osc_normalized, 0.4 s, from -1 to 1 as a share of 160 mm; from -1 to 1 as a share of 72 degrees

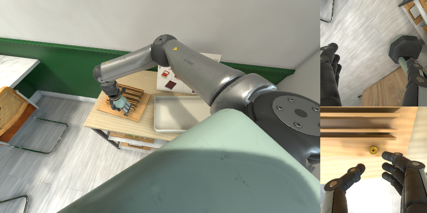R 567 -34 878, 0 0 -100, -71 -71 0, 32, tips 0 -26 145, 23 24 147, 0 24 146, -23 23 146. L 389 580 1131, 0 0 -100, 0 -100 0, 126, tips 0 76 145, 23 -74 147, 0 -74 147, -23 -74 147. Base. Head -32 58. Camera 114 -34 1552, 44 -28 -85, -52 -85 0

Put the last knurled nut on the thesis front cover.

[0.008, -0.002, -0.215, 0.000, 0.000, 0.000, 0.56, 0.000, 0.024, -0.009, 0.000, -0.011, -0.006, 0.000, -0.006, -0.001, 0.000, -0.007, -0.001, 0.000, 0.000, 0.000, 0.000, 0.000, 0.000, -1.00, 0.000, 0.000, 0.000, 0.000, 0.000, 0.000, 0.000, 0.000, 0.000, 0.000, 0.000, 0.000, 0.000, 0.000, 0.000, 0.000, 0.000]
